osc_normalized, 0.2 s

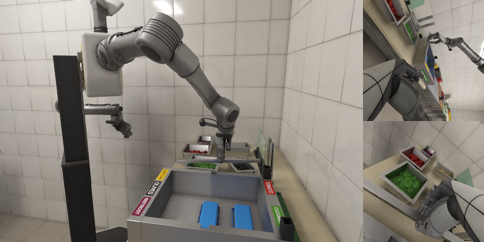R 438 -487 143, -4 -7 -100, 56 82 -8, 14, tips 16 34 134, 25 64 135, 7 64 134, -11 44 63. L 100 -17 214, -55 -80 24, -68 59 43, 104, tips 9 10 133, 25 -112 135, 6 -113 135, -11 -113 131. Base. Camera -68 -1235 490, 40 89 -21, 91 -41 -1

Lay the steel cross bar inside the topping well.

[-0.108, -0.059, 0.097, -0.030, 0.023, -0.214, 1.00, 0.000, 0.000, 0.000, 0.000, 0.000, 0.000, 0.000, 0.000, 0.000, 0.000, 0.005, -0.006, 0.000, 0.000, 0.000, 0.000, 0.000, 0.000, -1.00, 0.000, 0.000, 0.000, 0.000, 0.000, 0.000, 0.000, 0.000, 0.000, 0.000, 0.000, 0.000, 0.000, 0.000, 0.000]
